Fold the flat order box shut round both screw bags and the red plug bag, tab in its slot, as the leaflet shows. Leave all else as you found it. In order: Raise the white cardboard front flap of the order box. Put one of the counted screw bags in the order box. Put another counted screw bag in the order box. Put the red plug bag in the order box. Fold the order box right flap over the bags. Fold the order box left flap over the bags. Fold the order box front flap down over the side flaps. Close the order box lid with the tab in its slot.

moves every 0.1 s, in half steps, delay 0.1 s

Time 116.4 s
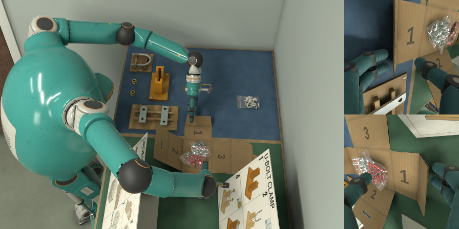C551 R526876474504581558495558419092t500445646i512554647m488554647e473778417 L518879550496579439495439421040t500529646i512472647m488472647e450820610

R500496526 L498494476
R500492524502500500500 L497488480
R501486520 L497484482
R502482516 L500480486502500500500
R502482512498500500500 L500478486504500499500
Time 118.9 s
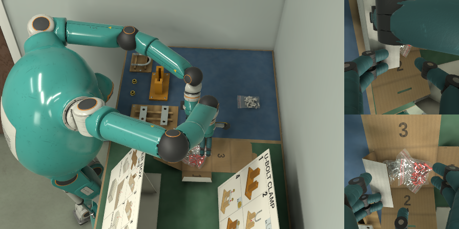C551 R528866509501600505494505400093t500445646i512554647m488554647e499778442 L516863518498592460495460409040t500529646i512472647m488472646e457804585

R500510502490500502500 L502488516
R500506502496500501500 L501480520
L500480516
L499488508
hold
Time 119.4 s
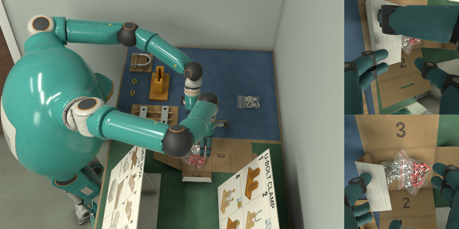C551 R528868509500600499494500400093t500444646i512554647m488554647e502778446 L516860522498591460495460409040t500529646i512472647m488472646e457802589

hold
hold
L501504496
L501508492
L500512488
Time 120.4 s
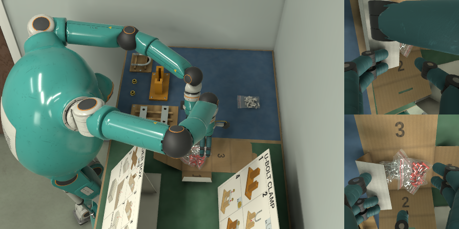C551 R528867509500600499494499400093t500444646i512554647m488554647e501778446 L516864518498591460495460409040t500529646i512472647m488472646e457804586

R497474478510500498500
R498472464518500499500
R498472450526500498500
R496474436532500499500
R494482426534500499500
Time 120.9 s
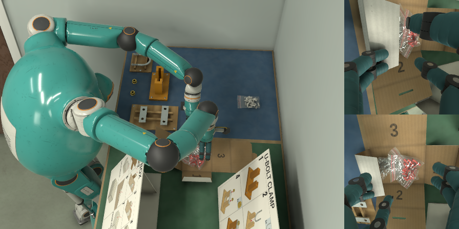C551 R527860501501599512494512401093t500444646i512554647m488554647e492776433 L516865518498591460495460409040t500529646i512472647m488472646e457805585

R496490420536500498500
R496502424534500499500
R497514430530500497500
R498532446526500498500
R498546462524498498500
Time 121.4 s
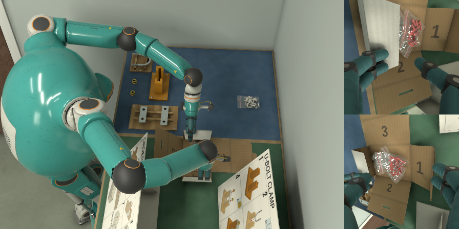C551 R526860481503589546494546411093t500444646i512554647m488554647e470776415 L516865518498591460495460409040t500529646i512472647m488472646e457805585

R501556482520498497500
R502558498514500498500
R500548512508500499500
R501534520
R502516528
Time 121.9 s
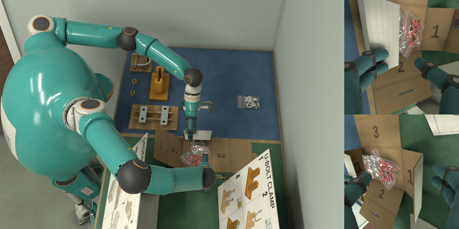C551 R526872479504581558495558419093t500444646i512554647m488554647e472778416 L516865518498591460495460409040t500529646i512472647m488472646e457805585

R503498530
R501478530498500500500
R503466530496500501500
R502464536494500501500
R503468542492500501500 Li500498500
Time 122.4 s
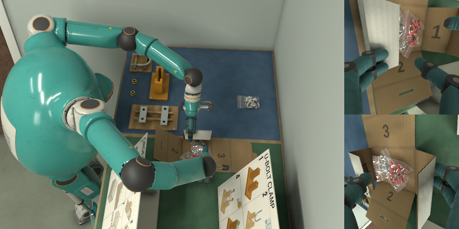C551 R526870486504582557495557418093t500444646i512555647m488555647e475778418 L516865518498592460495460409040t500529646i512472647m488472646e457805585

R503474548490500500500
R502482552488500500500
R502490550484500502500m500499499
R503494546482500503500e540494534
R502496536482500501500e536488535
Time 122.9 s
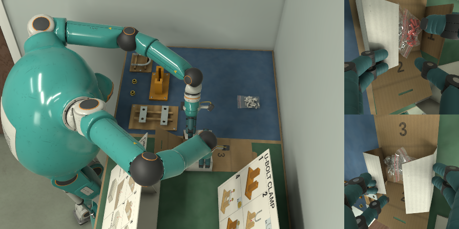C551 R527865500503589546495546411094t500444646i512555647m488555646e481778422 L516865518498592460495460409040t500529646i512472646m488472646e457805585

R500494528480500501500m500498500
R499494522476500504500
R503492520474500502500
R503496518474502502500 Li500499501
R500500514476502502500
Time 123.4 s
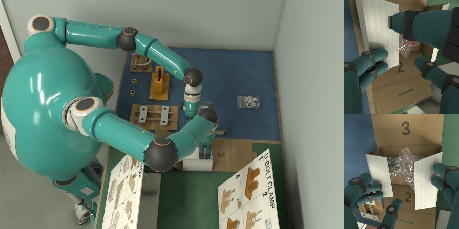C551 R528863506502597525495525403093t500444646i512555647m488554646e491775432 L516865518498592460495460409040t500529646i512472646m488472646e456805585

R500508512478500501500
R500514510478500501500m500500501
R499518508480500501500 Li500499500
R499518506484500500500
R501516504488500502500
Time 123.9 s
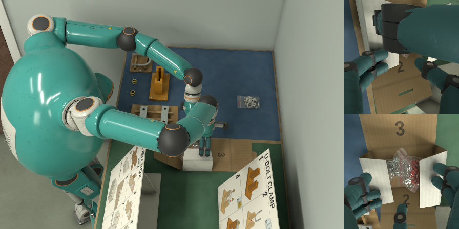C551 R528866509501600504494504400093t500444646i512555647m488555647e499774444 L516865518498592460495460409040t500529646i512472647m488472646e456805585

R500512502492500501500
Rm500499500
hold
R500502500500500500500
hold
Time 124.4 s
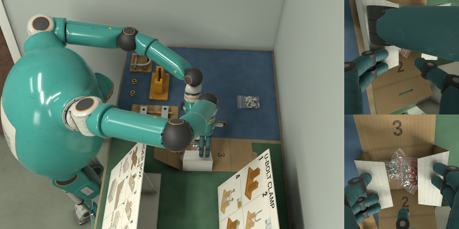C551 R528868509500600499494499400093t500444646i512555647m488555647e501774448 L516865518498592460495460409040t500529646i512472647m488472646e456805585

hold
R502500500500498500500 Lt500503500i500496500m500498500
hold
R504500501502496500500 L500500502i500495500
R506500501502494500500 L501500504m500498501
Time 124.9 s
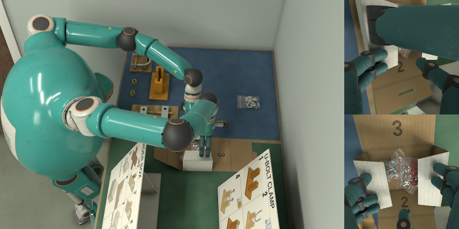C551 R528868509500600499495499400093t500444646i512555647m488554647e502774449 L516865518498591460495460409044t500531646i512471646m488471646e456805585

R506500501 L499494504
R506500501500498500500 L497488507i500497501m500499500
L488482512500494498500i500499501
L475478520501488496500i500501500
L456484527505482495500i500503500
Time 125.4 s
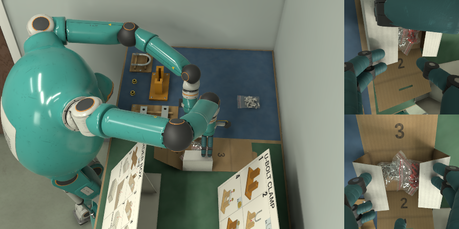C551 R529867509500600499498499400093t500444646i512555647m488554647e502774449 L514861521500592460497460408047t500531646i512467647m488469647e456803590

L440492530505478495500
L421502528506482497500
L408506522506490499500
L401510515
L403514513502500502500
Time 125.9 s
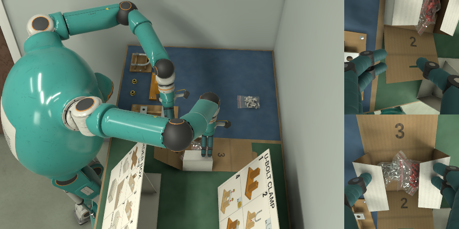C551 R529867509500600499498499400093t500444646i512555647m488554647e502774449 L494861528510593465509464407045t500531646i512470647m488469647e453795611

L414522509504500499500
L430530505
L456540501502502498500
L482544501
L504530499499500496500
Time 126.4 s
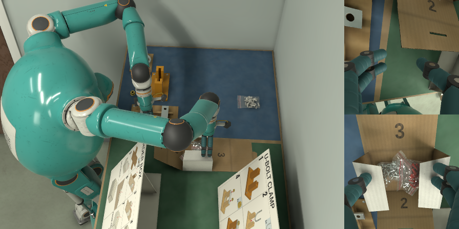C551 R529867509500600499498499400093t500444646i512555647m488554647e502774449 L476868530512594467509466406045t500531646i512470647m488469647e450794618

L522512499499500494500
L532492499501500494500
L538476498503500491500
L546468499502500488500
L551468500502500486500
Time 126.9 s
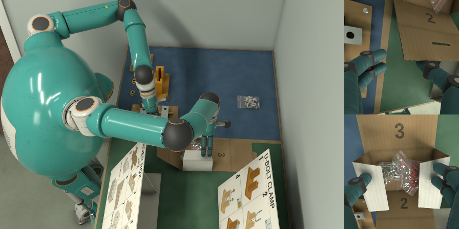C551 R529867509500600499498499400093t500444646i512555647m488554647e502774449 L483868529518593468506466406045t500531646i512470647m488469647e451795617

L555470500501500484500
Rt500500499 L556474497501500482500
L556482495501500482500e505484483
L554490498503500481500
L552496498503500481500
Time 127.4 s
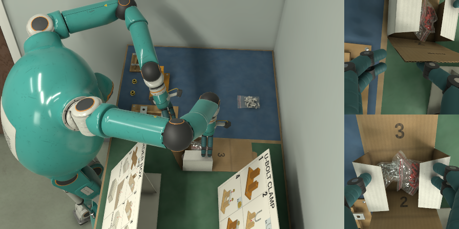C551 R529867509500600499498499400093t500444645i512555647m488554647e502774449 L497862529531590469501467406045t500532646i512470647m488469647e452791614

R500502500 L548502499501500482500
Rt500501501 L540512500501500484500t500500499
L533518501502498488500
L525522502501498492500
L517526503
